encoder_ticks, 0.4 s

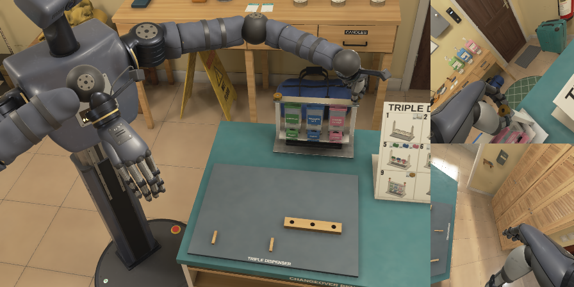R joints 111 30 -79 112 -101 98 -100, 485 -59 444, 0 0 -100, 100 0 0, 96, tips 15 -12 123, 21 106 124, 4 106 125, -13 107 122, -28 104 102. L joints 74 68 -74 64 48 -98 104, 492 674 215, 0 1 -100, 35 -94 -1, 19, tips 16 -30 124, 24 -62 125, 6 -65 125, -10 -40 61, -21 -40 55. Torso joints 834. Base. Camera 1115 -274 1123, -60 39 -70, 63 77 -12
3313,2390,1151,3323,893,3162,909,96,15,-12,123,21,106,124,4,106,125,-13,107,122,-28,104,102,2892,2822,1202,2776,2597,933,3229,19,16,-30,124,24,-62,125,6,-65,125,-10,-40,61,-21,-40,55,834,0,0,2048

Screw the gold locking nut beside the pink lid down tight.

3314,2390,1152,3323,894,3162,909,96,15,-12,123,21,106,124,4,106,125,-13,107,122,-28,104,102,2819,3010,1215,2976,2678,1295,2796,4,15,-39,121,23,-56,123,6,-60,123,-10,-41,57,-21,-41,53,834,0,0,2048
